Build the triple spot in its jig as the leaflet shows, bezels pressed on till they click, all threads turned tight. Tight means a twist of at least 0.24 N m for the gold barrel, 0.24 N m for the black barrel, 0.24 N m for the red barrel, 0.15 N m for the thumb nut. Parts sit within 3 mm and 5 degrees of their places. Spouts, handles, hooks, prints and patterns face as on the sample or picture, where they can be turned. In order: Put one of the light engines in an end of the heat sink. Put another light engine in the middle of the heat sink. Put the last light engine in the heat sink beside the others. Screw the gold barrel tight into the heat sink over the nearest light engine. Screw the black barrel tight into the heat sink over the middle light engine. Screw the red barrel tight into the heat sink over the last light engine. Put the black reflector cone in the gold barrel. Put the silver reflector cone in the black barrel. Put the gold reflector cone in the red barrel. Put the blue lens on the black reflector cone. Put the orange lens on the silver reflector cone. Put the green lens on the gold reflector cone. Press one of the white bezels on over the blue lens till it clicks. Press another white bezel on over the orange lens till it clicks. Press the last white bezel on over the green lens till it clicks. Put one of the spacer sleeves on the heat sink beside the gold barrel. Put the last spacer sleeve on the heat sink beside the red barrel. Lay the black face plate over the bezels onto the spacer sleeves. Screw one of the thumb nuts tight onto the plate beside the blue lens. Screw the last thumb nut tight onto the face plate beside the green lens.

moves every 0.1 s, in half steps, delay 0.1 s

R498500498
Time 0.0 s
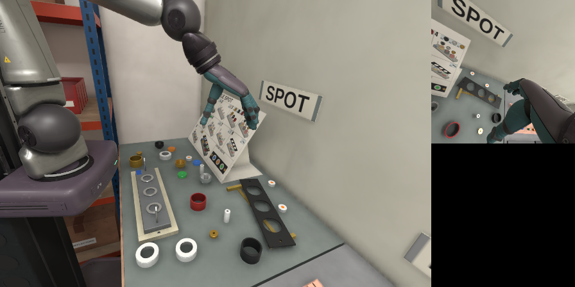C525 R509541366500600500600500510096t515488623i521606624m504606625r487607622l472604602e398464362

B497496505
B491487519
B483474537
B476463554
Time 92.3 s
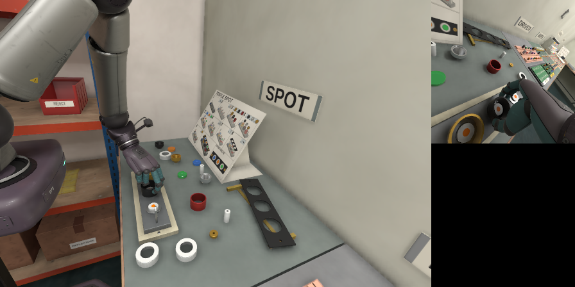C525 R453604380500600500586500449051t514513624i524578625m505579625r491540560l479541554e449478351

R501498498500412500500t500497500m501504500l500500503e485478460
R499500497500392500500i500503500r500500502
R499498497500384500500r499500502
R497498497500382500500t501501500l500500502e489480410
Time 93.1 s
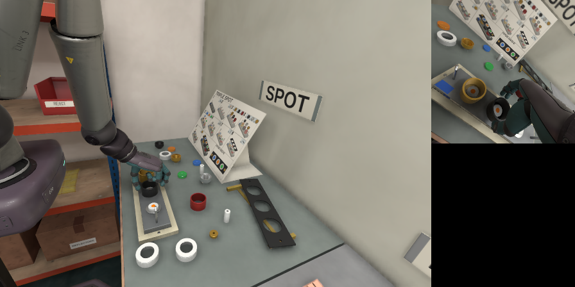C525 R453604380500600500578500562059t515510624i524584625m506584625r490540564l478541558e445472325

R498504493501462498500t500505500i500495500m500495500
R499504497502510501500t500499500i500495500m500495500
R500500500502544501500i500495500m500495500e505498543
R498500499500564500500i500501500m500498500
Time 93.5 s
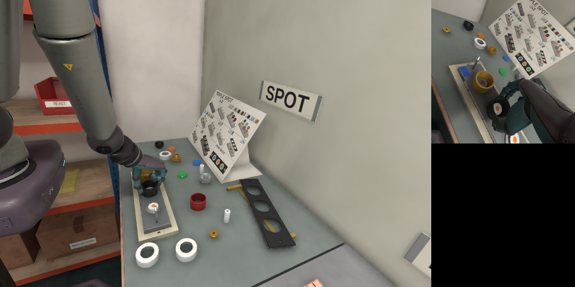C525 R453604380501600500565500576050t515513624i524577625m506577626r490540566l479539560e446473323

R499500497500572500500t500512499i499497500m500496499r500500499l500500499
R499500497500572500500t501523497i499491499m499491497r500500497l500500497
R499498497500572500500t502530493i499486497m499486495l501500497e503506570
R499498497498572499500t502528494r500500497
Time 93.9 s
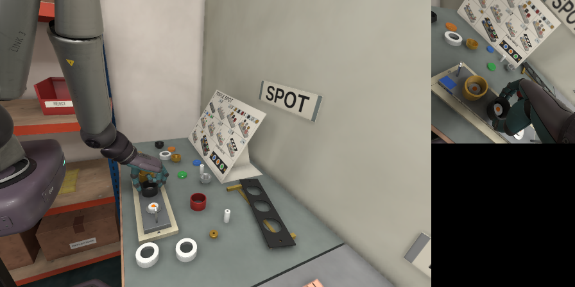C525 R453605380500600500590500544046t515515624i524576625m506576625r490540564l479539558e447473335

R499498497498574499500t502530493i499486497m500484495r500500497l501501497
R498498499500574500500r500500497
R498498499500572500500t503530493r500500497l500500498e507516548
R498498499500572500500r500500497l500500498
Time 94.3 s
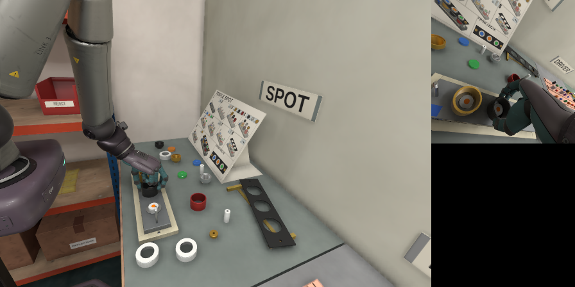C525 R453605380500600500600500502045t514515624i524575625m507576625r490540561l479540555e447474345

R499498497500572500500
R497498497500572500500
R497498497500568500500t503523495i498490498m499488497r500501499l500501499
R496498499500548500500t501508499i499496499m500496499r500501500l500501500
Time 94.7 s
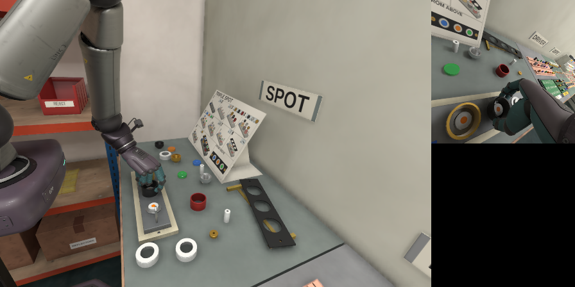C525 R453605380500600500592500461045t514515624i524575625m507576625r490540558l479540553e449477351

R498496499t500499500i500501500m500501500r500500501l500500501
R499494497500496500500t499497500i501503500m500503500
R499494497500474500500t500495500i500504500m500504500
R499496497500440500500t500494500i500507500m500507500r500500502l500499502e490486475
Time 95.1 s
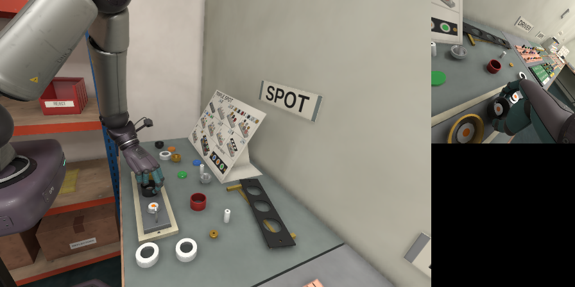C525 R453604380500600500586500449051t514513624i524578625m507579625r491540559l479540554e449477351

R501498498500412500500t501497500i500505500m500504500r500500504l501498503
R501498498500392500500
R499498497500384500500t501501500r499501503l500500502e487476427
R497500497500382500500t500501500i499500500r500500502l500500502
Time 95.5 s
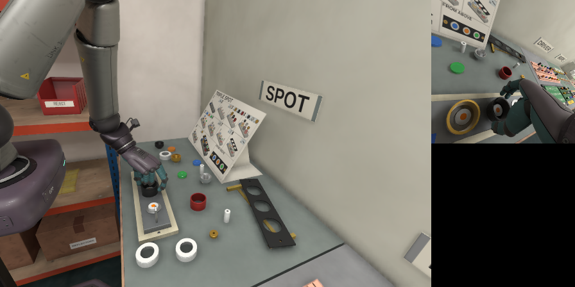C525 R454604380500600500600500497060t515509624i524584625m507584625r491540563l479538557e447473343

R497500497500382500500r500500502
R497498497501382498500r500500502l500500502
R495498496501388498500t500505500i500495500m500495500e496504376
R496500494500420500500l500501501
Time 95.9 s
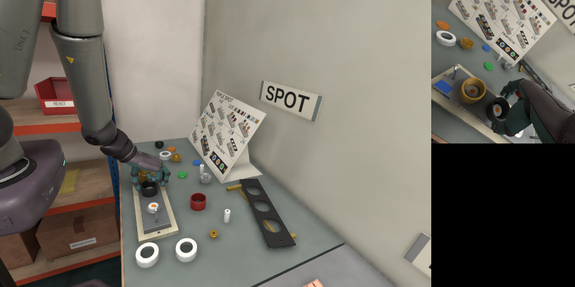C525 R453604380500600500579500562059t515510624i523583625m507583625r490540565l479538559e445472326

R498504495500456500500t500505500i500495500m500495500
Rt500504500i500495500m500495500
R500502500t500504500i500500501m500495500
Rt500505499i500498500m500498499
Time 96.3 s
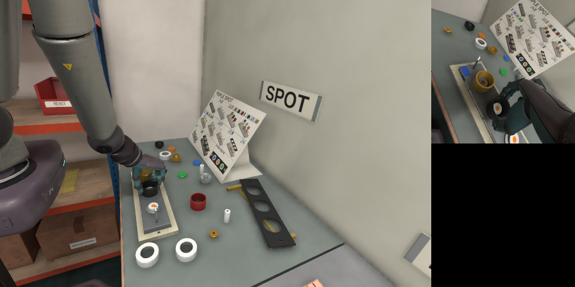C525 R453604380501600499559500581049t515514624i524578625m507577626r490540566l478539560e446473319

Rt501516498i499493499m499494498r500500498l500500498
Rt502526495i499487498m499488497r500500497l501500497
R499500497500504500500t502528494i499487498m500487497r500500497
R500500500500524500500t502530492i499485497m500485496r500500497l501501497
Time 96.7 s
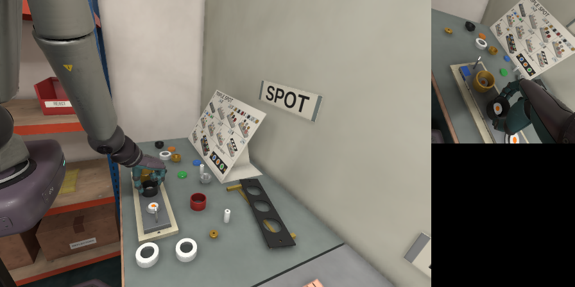C525 R453604380500600500559500581046t515516624i524577625m506576625r490540564l479539557e446473319

R500500500502548501500r500500497
R498500499500566500500t502529493r500500497l500500498
R499500497500572500500r500500497l500500498
R499500497501572498500e505502577
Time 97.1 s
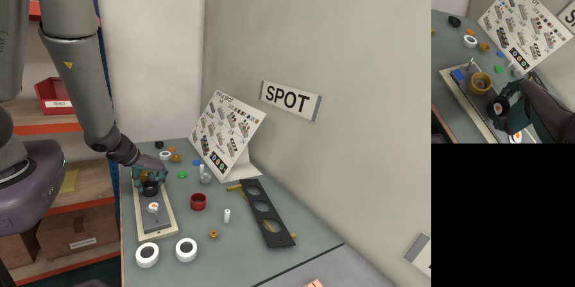C525 R453604380500600500579500562045t514517624i524577625m506576625r490540560l479540554e446472329

R499500497501572498500r500501497l500501498
R499500497500572500500e507510565
R498500499498572499500
R498500499498572499500r499501499l500501499
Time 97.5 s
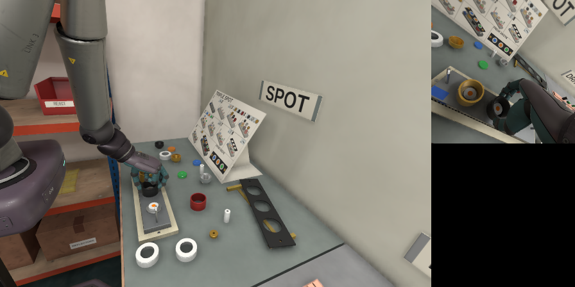C525 R453605380500600501597500524045t514517624i524576625m506576625r490541557l478541552e447473341

R498500499500572500500e507516548
R499498497500574500500
R499500497500574500500t504529492r500502499
R499500497500572500500
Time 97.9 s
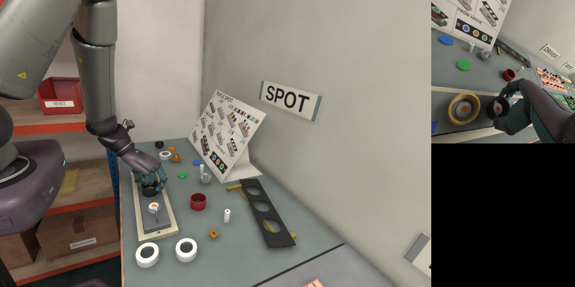C525 R453604380500600500598500481045t514517624i524576625m506576625r490542556l478542551e448476348

R498498499500568500500t503523495i498489498m500489497r500501500
R499498497500548500500t502508499i499496499m500496499r500499500
Rt501499500i500501500m500501500
R499496497500504500500t503497500i500503500m500503500r500499500
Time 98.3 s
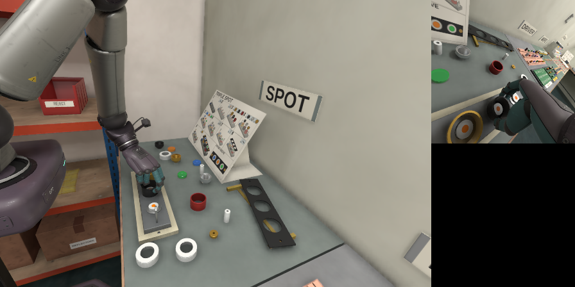C525 R453605380500600500585500448047t511516624i524577625m507577625r490542556l478542551e449478352

R499496497500494500500t503495500i500505500m500504500
R499496497500490500500t503493500i499508500m500507500r500500503l500498504
R499498497500488500500t501496500i499504500m500504500r500499503l500499503
R499498497500488500500r500499507l501498504
